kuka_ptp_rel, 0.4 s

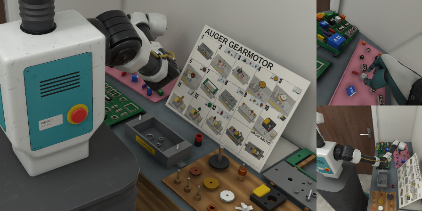R joints 24 42 64 51 -59 -23, 512 -552 50, 0 0 -100, 100 4 0, 10, tips 15 29 125, 15 65 126, 6 43 74, -10 40 66, -21 39 60. Torso joints 447. Base. Camera -884 334 1039, 66 -48 -58, -55 -83 6

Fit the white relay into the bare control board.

PTP_REL {A1 -0.02, A2 -0.53, A3 -1.51, A4 0.17, A5 1.15, A6 -1.20}
GRIP(9.9)
